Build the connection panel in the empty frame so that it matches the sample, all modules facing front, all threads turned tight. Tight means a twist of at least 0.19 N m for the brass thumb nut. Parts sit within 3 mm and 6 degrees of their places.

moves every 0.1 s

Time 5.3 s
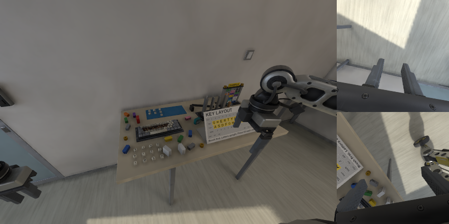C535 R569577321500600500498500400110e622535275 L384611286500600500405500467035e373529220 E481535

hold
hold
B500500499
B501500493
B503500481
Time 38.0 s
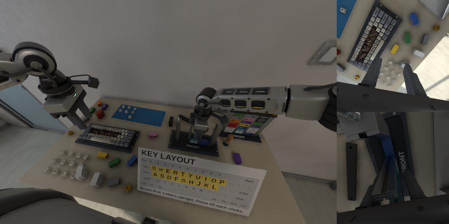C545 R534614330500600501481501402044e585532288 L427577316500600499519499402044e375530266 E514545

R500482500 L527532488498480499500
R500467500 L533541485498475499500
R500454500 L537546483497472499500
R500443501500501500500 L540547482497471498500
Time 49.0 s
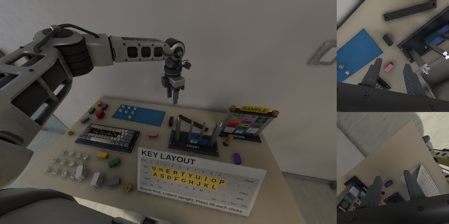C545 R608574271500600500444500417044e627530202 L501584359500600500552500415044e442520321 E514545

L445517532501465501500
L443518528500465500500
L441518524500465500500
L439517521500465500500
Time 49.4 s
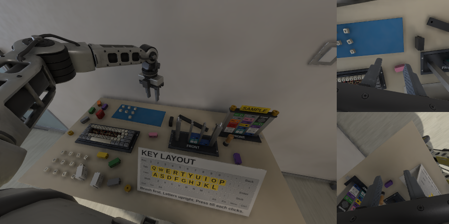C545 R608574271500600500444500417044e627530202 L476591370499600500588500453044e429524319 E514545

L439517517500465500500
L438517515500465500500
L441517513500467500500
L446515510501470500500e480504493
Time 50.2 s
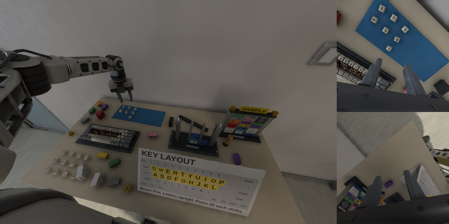C545 R608575271500600500444500417044e627530202 L439602378500600499597500523044e413530313 E514545

hold
L501499500
hold
hold
B499500500
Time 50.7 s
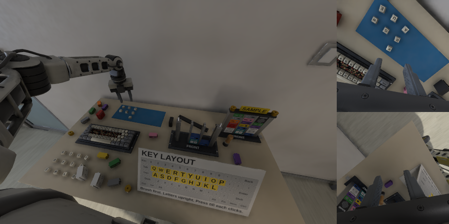C545 R608575271500600500444500417044e627530202 L439602378500600499597500523044e413530313 E514545

B494500501
B484500503
B472500505
B461500507
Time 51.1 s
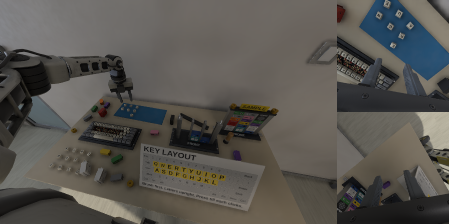C545 R608575271500600500444500417044e627530201 L439603378500600499597500523044e413530313 E514545

B451500509
B444499510
B438499511
B435499512
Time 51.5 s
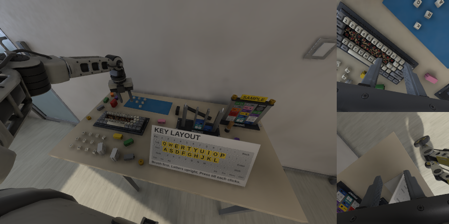C545 R608575271500600500444500417044e627530202 L439603378500600499597500523044e413530313 E514545

B433499513
B435499512
B438500511
B443500511
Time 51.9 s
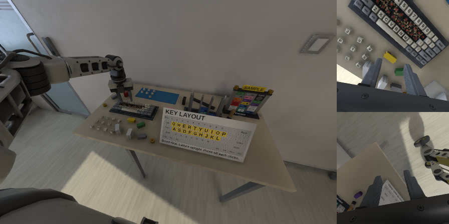C545 R608575271500600500444500417044e626530199 L439602378500600500597500523044e412530310 E514545

B450499510
B458499508
B469500505
B480500503
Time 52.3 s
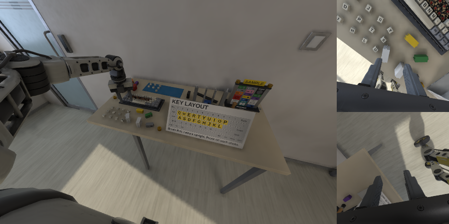C544 R608575271500600500444500417044e627530202 L439602378500600500597500523044e413530314 E514545

B492500502
hold
hold
hold
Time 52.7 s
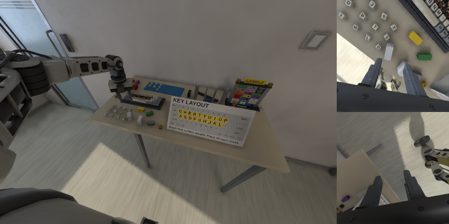C545 R608575271500600500444500417044e627530202 L439602378500600500597500523044e413530313 E514545

hold
hold
hold
L499504498
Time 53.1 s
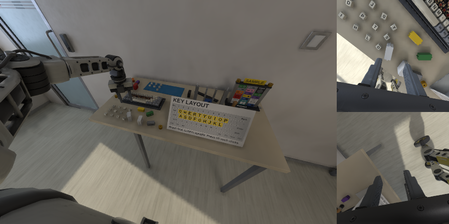C545 R608575271500600500444500417044e627530202 L439602378500600499597500523044e413530313 E514545

L498510494
L496517492
L496521491
L497519493
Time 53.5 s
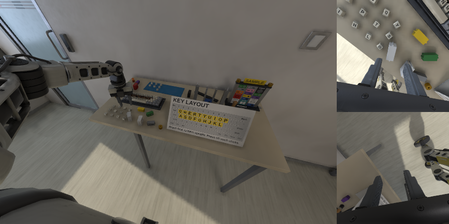C545 R608575271500600500444500417044e627530202 L438609375500600499597500523044e411532312 E514545

L499514497
L500507500501499500500
hold
L500500500500500500500
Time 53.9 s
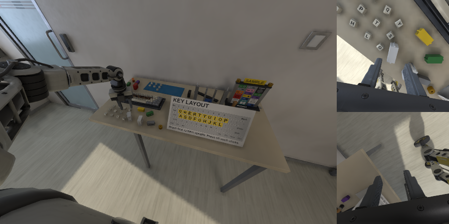C545 R608575271500600500444500417044e627530202 L438613374500600500597500524044e410534312 E514545

hold
hold
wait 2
L500508500
L500517500
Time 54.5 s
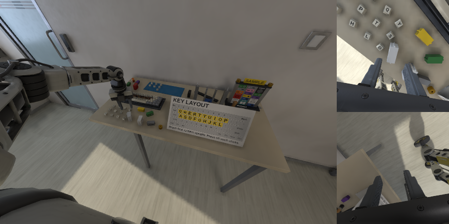C545 R608575271500600500444500417044e627530202 L438614374500600500597500524044e411534312 E514545

L500528500500501500500
L500533500
L500529500
L500520500
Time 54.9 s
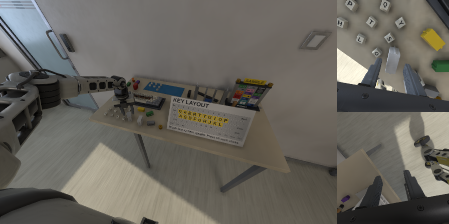C545 R608575271500600500444500417044e627530202 L438626374500600500597500523044e414541313 E514545

L500510500
hold
hold
hold
L500500500500500501460
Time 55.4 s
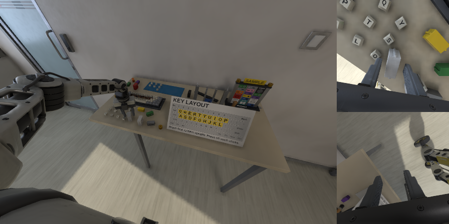C545 R608575271500600500444500417044e627530202 L438629374500600500597500523044e415542313 E514545

L500500500500500501460
L500500500500500500460
L500500500500500500479
hold
hold
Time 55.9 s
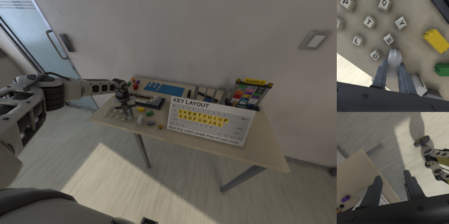C545 R608575271500600500444500417044e627530202 L438629374499600500597501523021e416542313 E514545

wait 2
L500496500
L500488500500501500500
L504477499500506500500
L511466497500515500500
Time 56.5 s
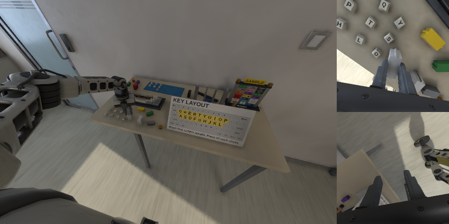C545 R608575271500600500444500417044e627530202 L438625374499600500598501522021e414539313 E514545

L525463492500523500500
L542465487500528500500
L553470483500529500500
L557472482499529500500e517483509
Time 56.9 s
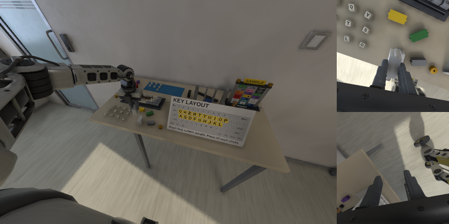C545 R608575271500600500444500417044e627530202 L454609369499600501598501481021e413532314 E514545

L557474482499529500500
L558474482500529500500
L558475482500529499500
L557474482499528499500
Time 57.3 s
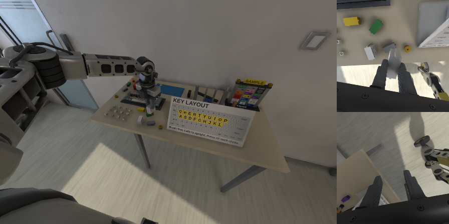C545 R608575271500600500444500417044e627530202 L479598361500600501581501441021e424526318 E514545

L557474482499528500500
L558474482500529500500
L557475482500529500500
L557474483500528499500
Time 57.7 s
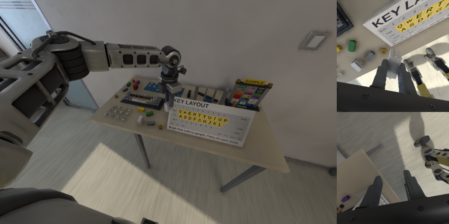C545 R608575271500600500444500417044e627530202 L504587354500600500549500413021e440522321 E514545

L557474483500528499500
L557474482500529500500
L555476483500527500500
L549479484500524500500
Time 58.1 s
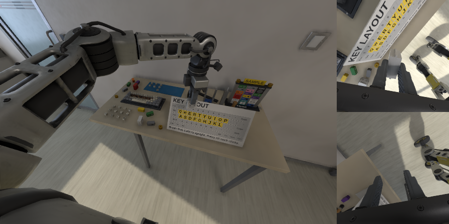C545 R608575271500600500444500417044e627530202 L528576346500600500509500400021e461519320 E514545

L538483488501519499500
L526488492501513499500
L514493496500508500500
L506498499
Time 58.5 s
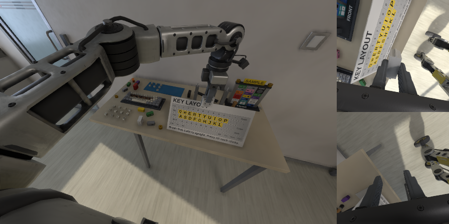C545 R608575271500600500444500417044e627530202 L541570342500600500487500401021e473517316 E514545

L501500500
hold
hold
hold
B501500500
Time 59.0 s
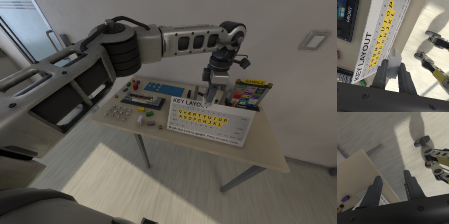C545 R608575271500600500444500417044e627530202 L541570342500600500486500401021e474517316 E514545

B507500498
B518500494
B531500489
B542499486
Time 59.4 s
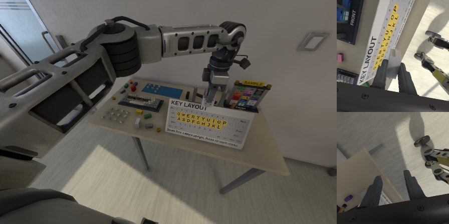C544 R608575271500600500444500417044e627530202 L541570342500600501487501401021e474517316 E514545

B552499483
B559499480
B563499479
B564499478
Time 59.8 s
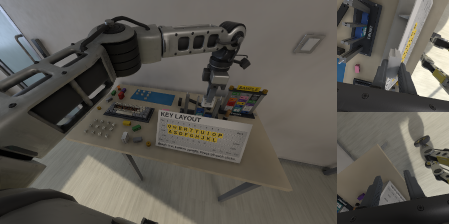C545 R608575271500600500444500417044e627530202 L541570342500600500487500401021e474517316 E514545

L501500500 B562499479
R500500499 B558499480
B551499483
L499499499 B543499485
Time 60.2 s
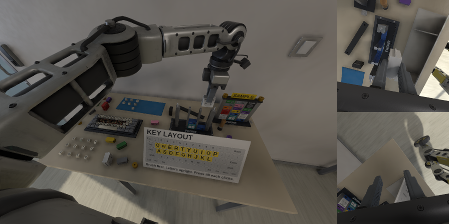C545 R608575271500600500444500417044e627530201 L541570342500600500487500401021e474517315 E514545

B532499489
B519500493
B507500498
hold
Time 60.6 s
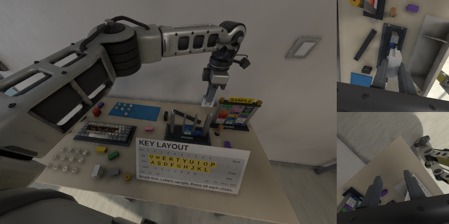C545 R608575271500600500444500417044e627530201 L541570342500600500487500401021e474517315 E514545

hold
hold
hold
hold
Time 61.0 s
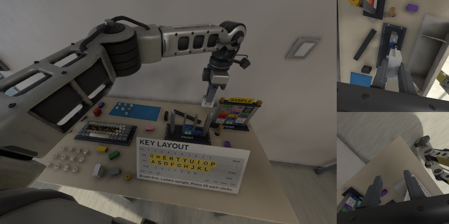C545 R608575271500600500444500417044e627530202 L541570342500600500487500401021e474517316 E514545

R500500500
hold
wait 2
L500507501
L501516502
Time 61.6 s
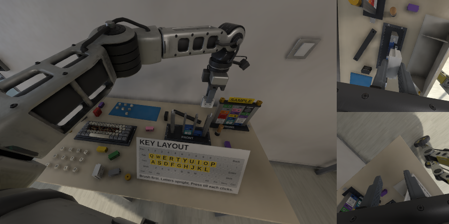C545 R608575271500600500444500417044e627530202 L541572342500600500487500401021e474517316 E514545

L501527503
L501532503
L501529501
L501521500
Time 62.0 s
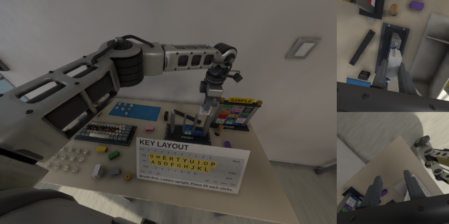C545 R608575271500600500444500417044e627530202 L541584343500600500487500401021e475524316 E514545

L500510500
L500503500
hold
hold
L499502500499500500500
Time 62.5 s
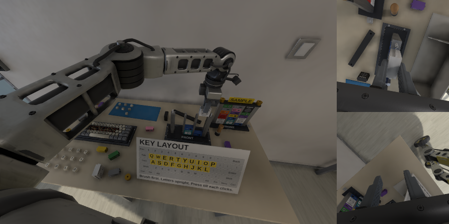C545 R608575271500600500444500417044e627530202 L541586343500600500487500401021e475525316 E514545

L499505501
L499507501
L499507500
hold
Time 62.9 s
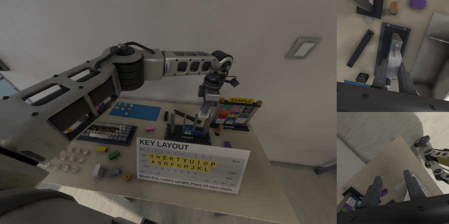C545 R608575271500600500444500417044e627530202 L541589343500600499487499401021e475527316 E514545

hold
hold
L500506500
L500513500
L501523500
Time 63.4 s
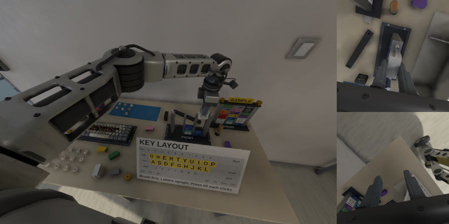C545 R608575271500600500444500417044e627530202 L541592343500600499487499401021e475528316 E514545

L500530500
L500534500
L500534500
L500532500
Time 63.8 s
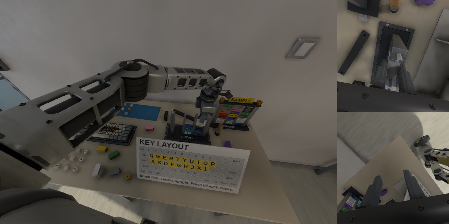C545 R608575271500600500444500417044e627530202 L541606343500600499487499401021e476536315 E514545

L500528500
L500520500
L500513500
L500506500
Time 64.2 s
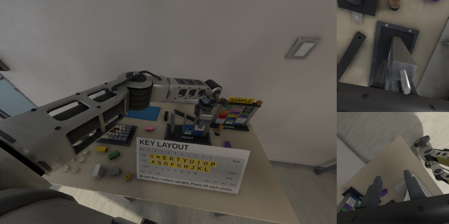C545 R608575271500600500444500417044e627530202 L541615343500600500487500401021e478541314 E514545

hold
hold
R499503506500502500500 L500500500500500500523
R497507514500505500500 L500499500
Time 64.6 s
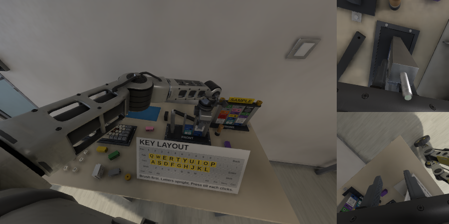C545 R608576272500600500443500418044e627530203 L541615343500600500487500401029e478541314 E514545

R495512526500509500500 L500492500
R493517537500513500500 L500483501
R490522546500518500500 L500469501
R488526551500521500500 L500456500
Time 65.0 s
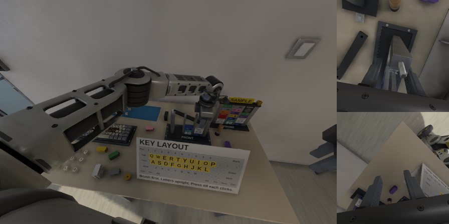C545 R605583286500600500428500431044e629525219 L541608343500600500487500401044e477537315 E514545

R485528553501522500500 L500445500500499500500
R483529552501523500500e490495558 L498440499
R480531550501524500500 L486443497499498500500
R476532547501526500500 L472452494499496500500
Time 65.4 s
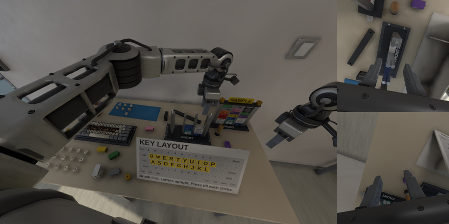C545 R598596309500600500409500459044e625523244 L539584343500600500488500401044e471524317 E514545

R468535539501528500500 L455469491500496500500
R463536531501529499500 L443485487500496500500
R465534523500526500500 L436496485499496500500
R470530517500521500500 L435500486499497500500
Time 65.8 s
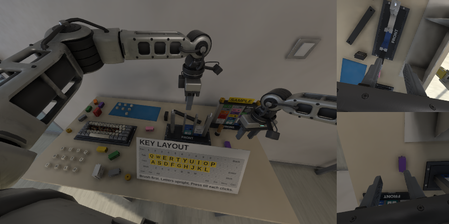C545 R583611322500600499400500498044e615529263 L517575338501600500494500400044e446518321 E514545

R482524510501513500500 L436502486499497501500e437497492
R492518503501506500500 L436502485499497501500e438498486
R498510500 L436501485499496501500e437501480
L435502485499496501500e438503474
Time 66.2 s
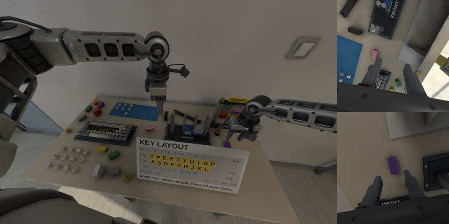C545 R578619325500600500401500510044e611534268 L489574332501600500499500400044e418517315 E514545

L435502486500497500500
L436502486500497500500
L436502486499497501500
L435502486499497501500
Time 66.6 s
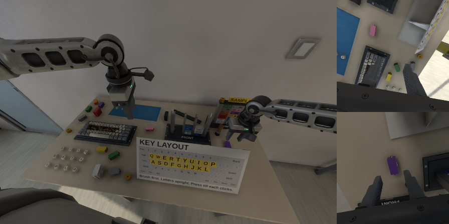C545 R578619325500600500401500510044e611534268 L465575327501600500503500400044e394520299 E514545

L435501486499497501500
L436501486500497501500
L443501487500497501500
L451501489
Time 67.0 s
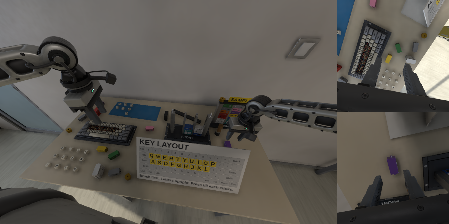C545 R578619325500600500401500510044e611534268 L438575321501600501508501400044e378526276 E514545

L464501492499498500500
L476501495
L488501498
hold
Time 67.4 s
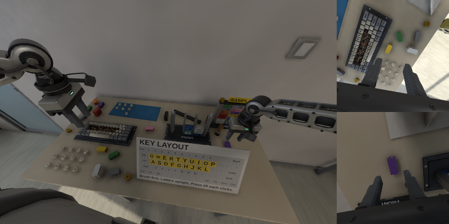C545 R578619325500600500401500510044e611534268 L424575317501600500510500401044e375529265 E514545

hold
hold
R500508500500501500500
R499518500
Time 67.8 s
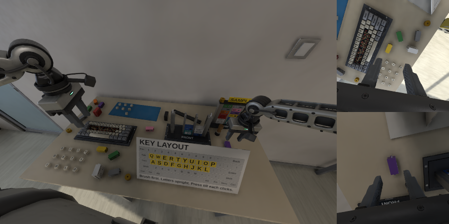C545 R578620325500600500401500511044e611534268 L424575317501600500510500401044e375529265 E514545

R499529499
R500534500e492515506
R500530500
R500520500
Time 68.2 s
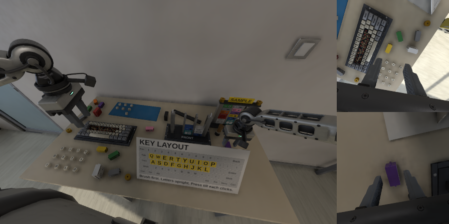C545 R578633325500600500401500511044e608540271 L424575317501600500510500401044e375529265 E514545

R500510500
hold
hold
hold
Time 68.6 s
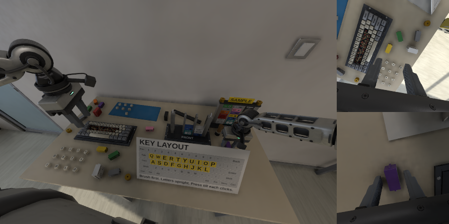C545 R578635325500600500401500511044e607542271 L424575317501600500510500401044e375529265 E514545

R500499500500500500460
R500500500500500500460
R500500500500500500473
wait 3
R500496500
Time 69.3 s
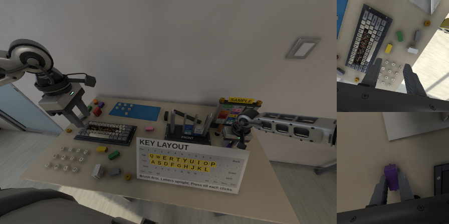C545 R578635325500600500401500511021e607542271 L424575317501600500510500401044e375529265 E514545

R500489500
R500478500500496500500
R500466500500489500500
R500454500500481500500
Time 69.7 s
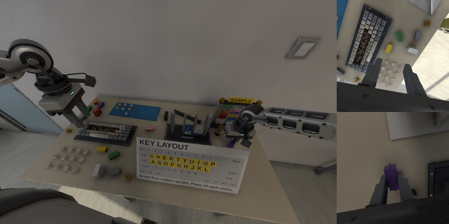C545 R578626325500600500400500504021e610537269 L424575317501600500510500401044e375529265 E514545

R500445500500476500500
R499440500499474500500
R499439500499473500500e505470493
R494440503500471500500e500472498
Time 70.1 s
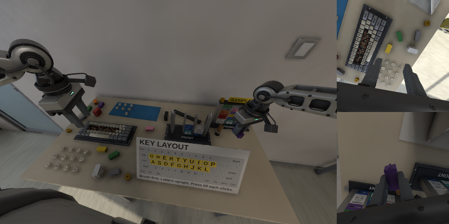C545 R578601325500600500406500466021e613525265 L424575317501600500510500401044e375529265 E514545

R485443508500468500500e494475504
R473452514499467500500
R460465520499466500500
R451479524500467500500
